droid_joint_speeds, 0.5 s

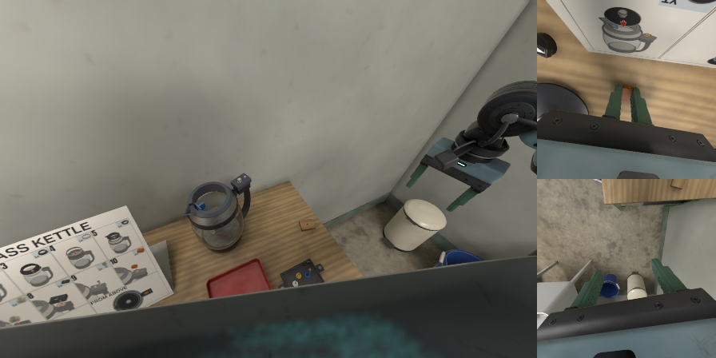R joints 93 85 -76 120 -86 99 97, 328 -430 300, 0 -1 -100, 87 49 -1, 80. L joints 80 111 -128 112 71 -38 22, 87 575 13, -1 0 -100, 26 -97 0, 15. Torso joints 516. Base. Camera 94 -10 642, 69 -8 -72, -12 -99 0

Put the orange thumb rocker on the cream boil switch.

[0.01, 0.00, 0.01, 0.00, 0.00, 0.01, 0.00, 0.27, -0.05, 0.28, 0.71, 0.52, 0.16, -0.68, -0.11, 1.00, -0.002, 0.000, 0.000, 0.000]
